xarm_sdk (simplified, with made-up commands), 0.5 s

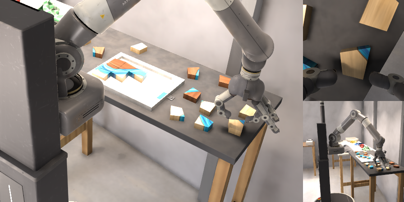R 463 -415 51, 1 1 -100, 34 -94 -1, 47, tips 0 -37 158, 30 124 157, 0 34 160, -30 125 157. Base. Camera -679 -729 926, 70 40 -59, 55 -83 9
arm.set_servo_cartesian([463.0, -415.4, 51.1, -179.6, -0.4, 19.6])
arm.set_gripper_position(265)
arm.move_thumb(0.0, -36.6, 157.7)
arm.move_index(30.3, 124.3, 156.9)
arm.move_middle(0.0, 34.1, 159.8)
arm.move_ring(-30.3, 124.8, 156.9)
base.move(0.0, 0.0, 0.0)

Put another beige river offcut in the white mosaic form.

arm.set_servo_cartesian([465.3, -414.8, 37.7, -180.0, -0.1, 19.6])
arm.set_gripper_position(266)
arm.move_thumb(0.0, -36.8, 157.7)
arm.move_index(30.3, 123.7, 157.4)
arm.move_middle(0.0, 34.0, 159.7)
arm.move_ring(-30.3, 124.7, 157.1)
